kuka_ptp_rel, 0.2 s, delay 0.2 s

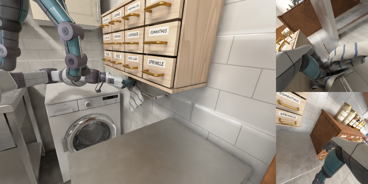R joints 154 25 -75 107 -95 103 -100, 636 61 1220, 0 0 -100, 100 0 0, 119, tips 21 -14 152, 30 130 154, 6 130 155. L joints -32 70 72 127 14 -31 -17, 638 659 1036, 66 75 -7, -75 66 0, 0, tips 21 -41 154, 30 -62 155, 3 -62 155. Torso joints 279. Camera 837 -110 1250, -19 92 -34, 98 21 3

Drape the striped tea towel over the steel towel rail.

R: PTP_REL {A1 0.01, A2 0.05, A3 0.02, A4 0.05, A5 0.01, A6 0.01, A7 0.01}
L: PTP_REL {A1 -1.94, A2 0.40, A3 1.50, A4 -3.32, A5 3.45, A6 3.82, A7 -2.39}
